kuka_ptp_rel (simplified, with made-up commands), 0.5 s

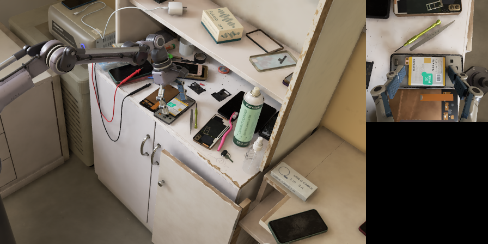R joints -47 79 113 -27 88 85, 541 425 19, 36 -28 -89, -61 -79 1, 89. Camera 467 -707 1071, 7 70 -71, 99 1 10

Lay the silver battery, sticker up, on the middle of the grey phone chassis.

PTP_REL {A1 -0.07, A2 -5.72, A3 -0.71, A4 0.00, A5 0.03, A6 0.06}
